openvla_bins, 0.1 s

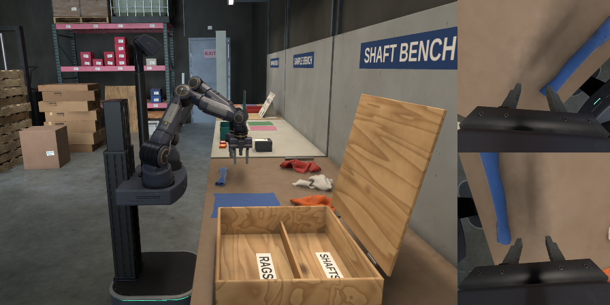R 61 45 1794, 2 97 23, 100 -2 1, 48. L 40 9 1989, 2 97 23, -86 13 -49, 52. Base. Camera 1374, -1 -97 -23

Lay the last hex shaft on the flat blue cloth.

129 128 128 128 128 128 111 129 128 128 128 128 128 120 146 131 128
